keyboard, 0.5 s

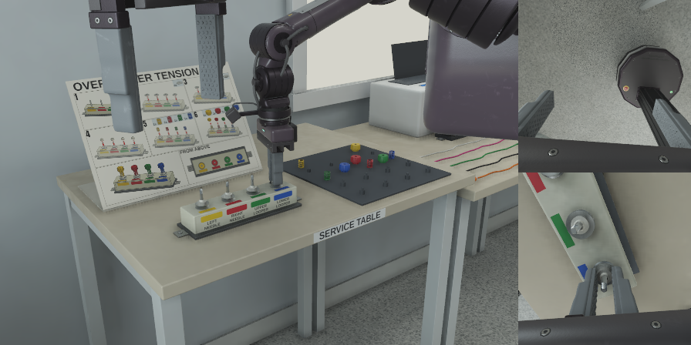R 24 392 1043, 0 100 0, -28 0 96, 16. L -72 87 422, 0 100 0, 44 0 90, 110. Base. Camera 1308, -1 34 94, 100 3 0

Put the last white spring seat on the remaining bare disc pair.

R> s1 z14
